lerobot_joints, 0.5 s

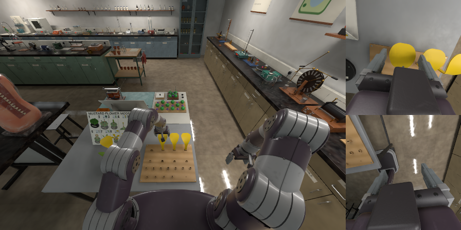R joints 36 7 41 105 0 27 -36, 315 -375 229, 0 0 -100, 0 -100 0, 94. L joints -13 52 19 76 -11 19 24, 573 80 139, 26 0 -97, 0 -100 0, 88. Torso joints 832. Base. Camera 25 -1 900, 71 0 -70, 0 -100 0
{"right_j1.pos": 36.2, "right_j2.pos": 7.2, "right_j3.pos": 41.3, "right_j4.pos": 104.9, "right_j5.pos": 0.0, "right_j6.pos": 26.6, "right_j7.pos": -36.2, "right_grip.pos": 100, "left_j1.pos": -13.5, "left_j2.pos": 52.0, "left_j3.pos": 18.6, "left_j4.pos": 75.8, "left_j5.pos": -11.1, "left_j6.pos": 19.2, "left_j7.pos": 23.5, "left_grip.pos": 93, "t1.pos": 832.3, "forward.pos": 0.0, "left.pos": 0.0, "turn_left.pos": 0.0}

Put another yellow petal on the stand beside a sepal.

{"right_j1.pos": 36.2, "right_j2.pos": 7.3, "right_j3.pos": 41.3, "right_j4.pos": 104.8, "right_j5.pos": 0.0, "right_j6.pos": 26.6, "right_j7.pos": -36.1, "right_grip.pos": 100, "left_j1.pos": -13.2, "left_j2.pos": 52.1, "left_j3.pos": 18.8, "left_j4.pos": 75.9, "left_j5.pos": -10.9, "left_j6.pos": 18.6, "left_j7.pos": 23.1, "left_grip.pos": 93, "t1.pos": 832.3, "forward.pos": 0.0, "left.pos": 0.0, "turn_left.pos": 0.0}
